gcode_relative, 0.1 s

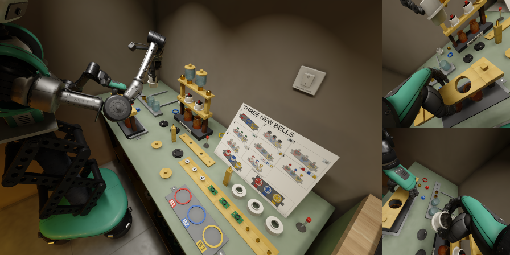R 534 -101 1081, 0 -1 -100, 26 96 -1, 37, tips 15 20 124, 24 72 125, 6 72 125, -10 43 56, -22 42 51. L 386 8 925, 0 1 -100, -100 0 0, 58, tips 15 -9 124, 24 -82 125, 6 -82 126, -10 -42 56, -22 -42 51. Base. Camera 164 -907 1443, 49 61 -62, 80 -60 4

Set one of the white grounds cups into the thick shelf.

T1 G91 G1 X-6.4 Y3.0 Z-4.1 A0.0 B0.0 C0.0 S22.5
T2 G91 G1 X1.6 Y6.7 Z10.9 A-0.6 B-0.3 C-0.5 S67.0
T2 M100 (thumb) 0.0 4.2 0.0
T2 M100 (index) 0.0 -5.6 0.0
T2 M100 (middle) 0.0 -5.6 0.0
T2 M100 (ring) 0.1 0.2 3.1
T2 M100 (little) -0.5 1.6 2.8
